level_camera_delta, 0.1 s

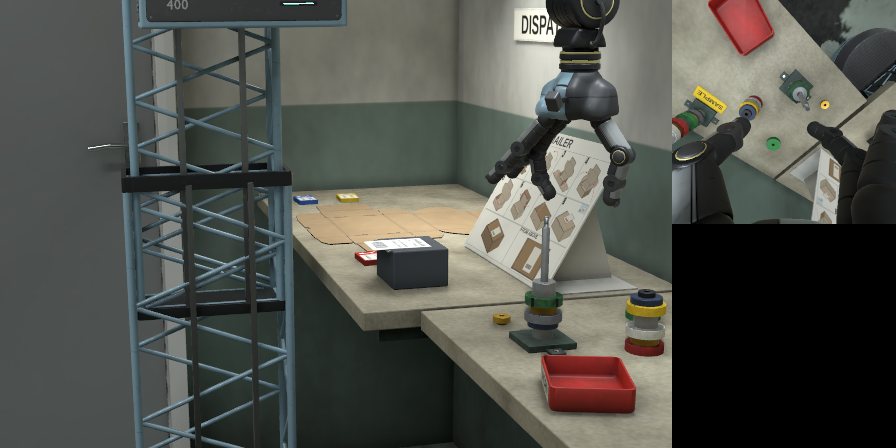R 359 261 1512, 0 100 -1, -78 0 63, 77, tips 0 -58 176, 30 123 158, 0 43 178, -30 124 157. Base. Camera 511, 0 20 98, 100 1 0

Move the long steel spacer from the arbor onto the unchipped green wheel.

R486505504501486501487t500510500i500502499m500496500r500500500 B500500500
